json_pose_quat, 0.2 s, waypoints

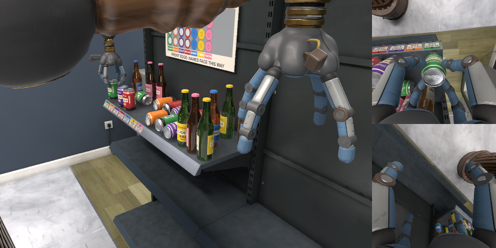R 504 -644 300, 0 0 -100, 0 100 0, 195, tips 0 -110 179, 109 0 179, 0 109 179, -109 0 179. L 639 632 104, 0 0 -100, -65 76 0, 59, tips 0 39 177, 40 0 177, 0 -40 177, -39 0 177. Base. Camera 81 -921 502, 53 76 -38, 82 -57 1
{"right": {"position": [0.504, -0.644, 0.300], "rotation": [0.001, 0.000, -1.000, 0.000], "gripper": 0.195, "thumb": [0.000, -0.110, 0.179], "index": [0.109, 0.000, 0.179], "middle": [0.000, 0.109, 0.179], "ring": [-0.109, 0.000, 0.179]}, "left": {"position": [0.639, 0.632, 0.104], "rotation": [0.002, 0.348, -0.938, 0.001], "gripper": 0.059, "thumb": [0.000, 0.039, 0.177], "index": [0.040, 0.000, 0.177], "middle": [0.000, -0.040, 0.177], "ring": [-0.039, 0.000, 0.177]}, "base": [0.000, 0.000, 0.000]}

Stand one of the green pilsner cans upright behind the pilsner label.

{"right": {"position": [0.503, -0.645, 0.299]}, "left": {"position": [0.639, 0.631, 0.101], "rotation": [0.000, 0.348, -0.938, 0.000], "gripper": 0.046, "thumb": [0.000, 0.036, 0.176], "index": [0.036, 0.000, 0.175], "middle": [0.000, -0.035, 0.175], "ring": [-0.034, 0.000, 0.175]}}
